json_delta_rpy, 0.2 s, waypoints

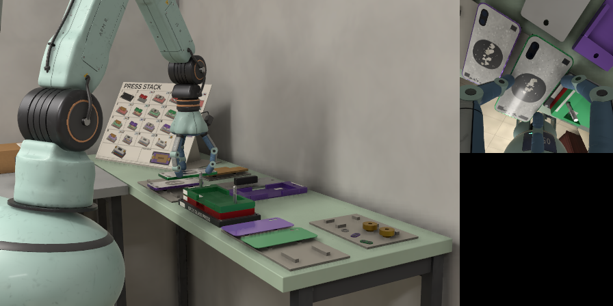R 377 55 76, 0 0 -100, -39 -92 0, 77, tips 0 -44 147, 39 26 147, -39 26 147. Base. Camera -693 -953 374, 76 62 -17, 63 -78 -2

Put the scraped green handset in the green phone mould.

{"arm": {"position": {"x": -1.5, "y": -2.7, "z": 30.5}, "grip": 0.43, "thumb": {"thumb_x": 0.0, "thumb_y": 15.8, "thumb_z": -3.0}, "index": {"index_x": -3.0, "index_y": -8.3, "index_z": -0.9}, "middle": {"middle_x": 3.1, "middle_y": -8.2, "middle_z": -0.9}}, "base": {"forward": -0.7, "left": 0.1, "turn_left": 0.0}}
